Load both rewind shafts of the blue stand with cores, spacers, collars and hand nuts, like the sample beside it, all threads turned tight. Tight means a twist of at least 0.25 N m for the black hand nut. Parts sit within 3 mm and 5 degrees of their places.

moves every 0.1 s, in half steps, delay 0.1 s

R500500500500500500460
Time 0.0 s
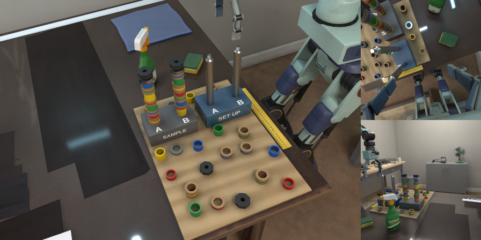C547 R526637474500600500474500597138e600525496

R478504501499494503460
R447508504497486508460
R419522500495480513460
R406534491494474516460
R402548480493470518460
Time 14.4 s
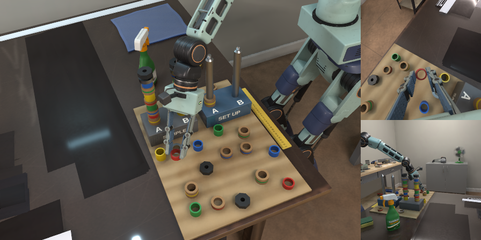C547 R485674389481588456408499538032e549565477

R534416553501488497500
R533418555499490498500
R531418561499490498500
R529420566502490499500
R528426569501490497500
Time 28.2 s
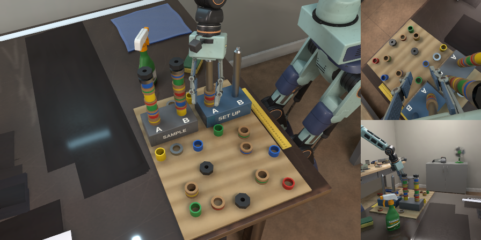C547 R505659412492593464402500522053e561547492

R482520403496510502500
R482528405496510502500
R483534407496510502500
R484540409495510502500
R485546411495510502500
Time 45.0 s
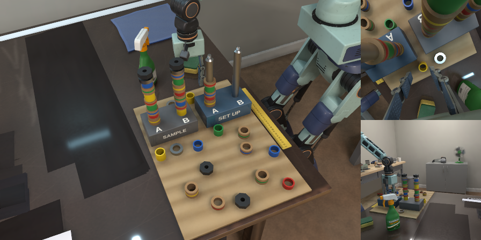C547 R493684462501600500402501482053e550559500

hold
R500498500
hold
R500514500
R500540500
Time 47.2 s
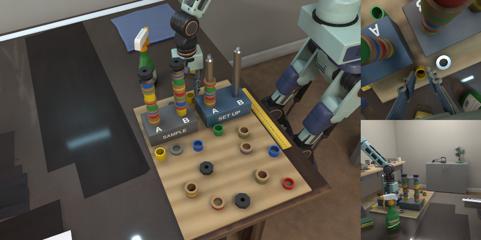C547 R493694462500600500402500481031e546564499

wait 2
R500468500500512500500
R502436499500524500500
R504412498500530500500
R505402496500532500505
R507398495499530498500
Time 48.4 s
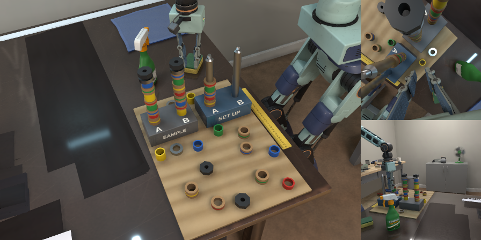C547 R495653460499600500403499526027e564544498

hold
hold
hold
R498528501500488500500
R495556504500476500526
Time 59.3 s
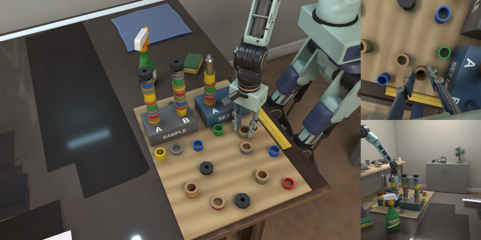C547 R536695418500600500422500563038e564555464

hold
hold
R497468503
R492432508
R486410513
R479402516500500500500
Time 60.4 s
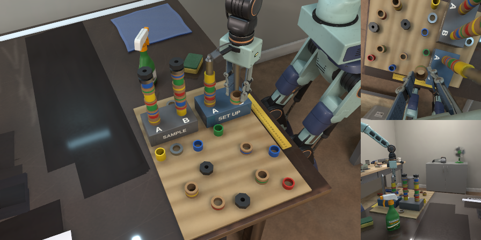C547 R527655425499600500423500563037e577537481

R472400521
R468404527
R462408534
R453420547
R448436556
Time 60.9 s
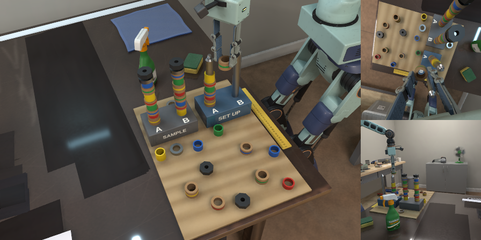C547 R518629434500600500423500563037e582533488

R453460553
R465480544
R480494524
R492500508
hold
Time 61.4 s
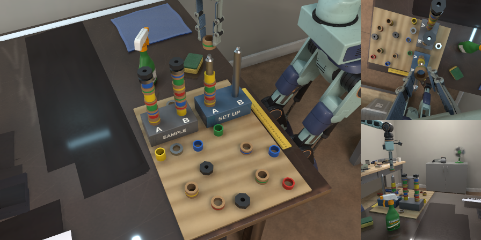C547 R510623443500600500423500563037e581533490

hold
R500536500
R499566498
R499560498
R502544499
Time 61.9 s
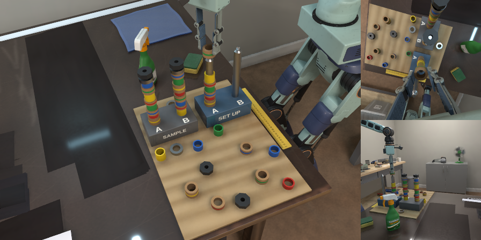C547 R509633443500600500423500563037e578535490

R502552499
R499568498
R499560498e476516500
R500536500
R502514499
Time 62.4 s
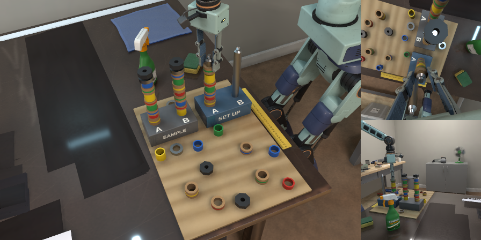C547 R510647443500600500423500563037e573538489

hold
hold
R500500500500500500515
hold
hold
hold
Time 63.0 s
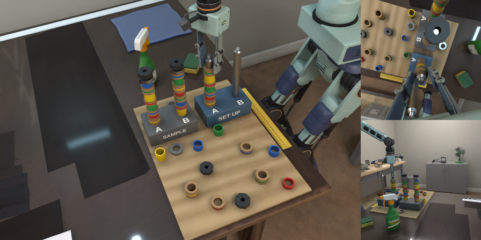C547 R510647443500600500423500563052e573538489

R500500500
hold
R498482501
R497452503
R492426492
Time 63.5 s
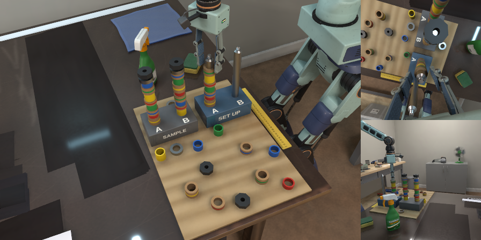C547 R509643443500600500423500563053e575537490

R486414467
R478430440
R471462419
R469502409
R474544411
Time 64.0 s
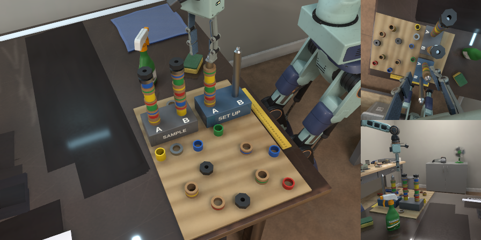C547 R502630424500600500423500563053e570542481

R479574428
R484590444
R488600457
R492604466498500501500
R495606474
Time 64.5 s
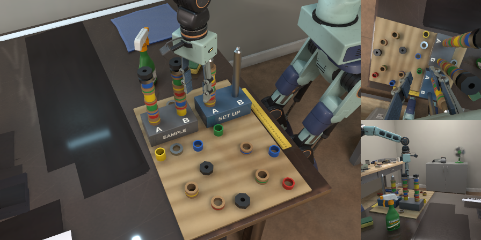C547 R499653411500600500423500563053e559557470

R496608480
R495608485
R497602488
R498588490
R498568495
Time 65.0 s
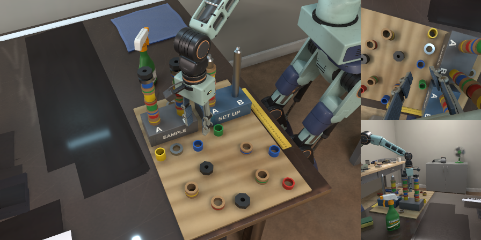C547 R498683407500600500422500563053e552571463

R497538499
R500514500
hold
hold
hold
R498526501
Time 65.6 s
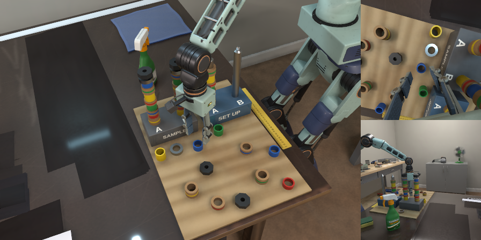C547 R498686407500600500422500563053e551573462

R498550501
R498552501
R499534498
R500518500
R500506500
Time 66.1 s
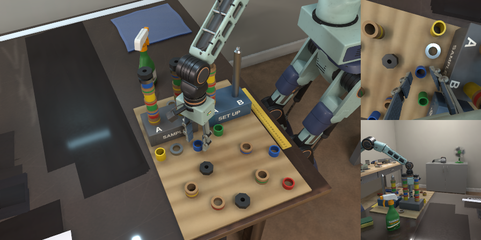C547 R498696407500600500422500563053e549579460

hold
R500498500500500500476
hold
hold
hold
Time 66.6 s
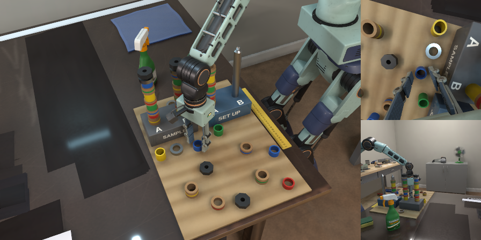C547 R498696407500600500422500563032e549579460

hold
hold
R500500500500500500495
hold
hold
hold
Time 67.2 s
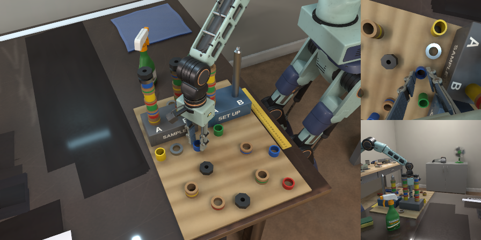C547 R498696407500600500422500563032e549579460

hold
R502468505
R505434511e510456522
R506408519e515440530
R509402525e521436532
R510400528
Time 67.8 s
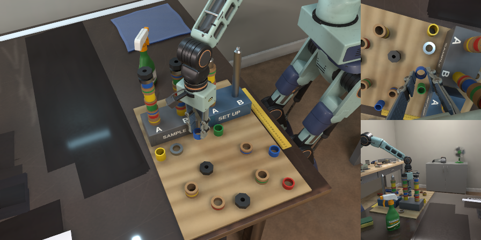C547 R499676411499600500422500563032e553566467

R512398532
R513400534
R513400534
R513402536
R512400538
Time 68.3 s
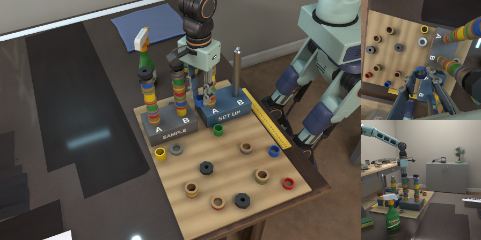C547 R503648421499600500422500563032e563549476

R515404544
R516410547
R520424561
R522440571
R521466567
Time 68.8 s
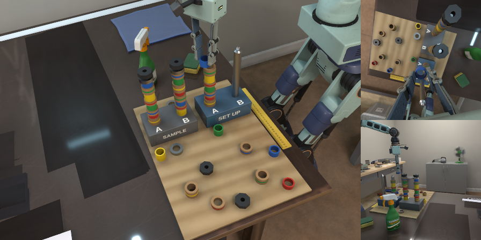C547 R508627437499600499423500563032e576537487

R518488556
R509500531
hold
hold
hold
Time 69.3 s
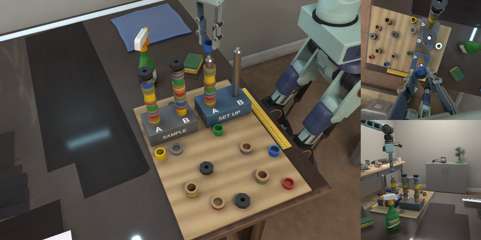C547 R510626443500600500423500563032e580534491

R499526498
R499548498
R499548498
R499536498
R500538500
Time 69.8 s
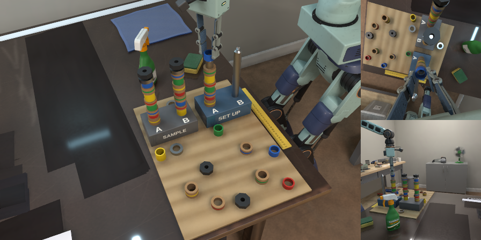C547 R510637443500600500423500563032e577535490

R500546500
R502530499
R499510498
hold
R500500500
